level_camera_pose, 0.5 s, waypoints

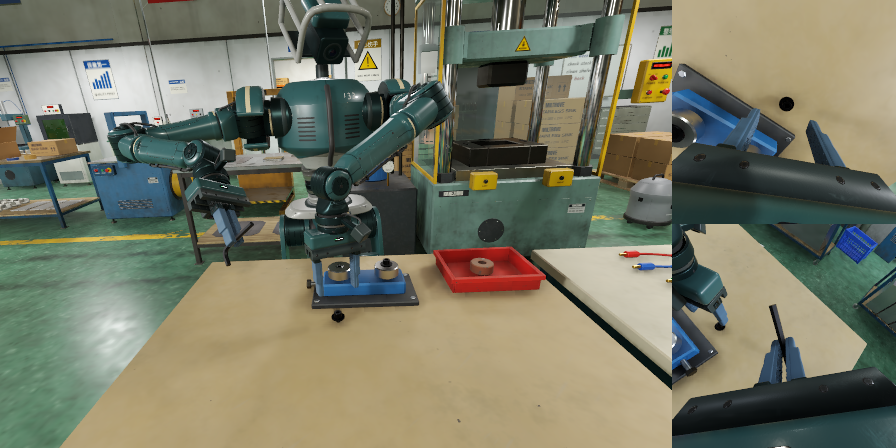R -203 228 568, 40 65 -65, -55 -40 -73, 7. L -16 349 592, 1 100 -5, -92 -2 -38, 66. Base. Camera 434, -2 34 94, 100 5 0
R449557392540565435445460427007 L496587398501600495408498462066 B500500500

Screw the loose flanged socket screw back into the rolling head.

R449557392540565435445460427000 L496593396500600500409500459066
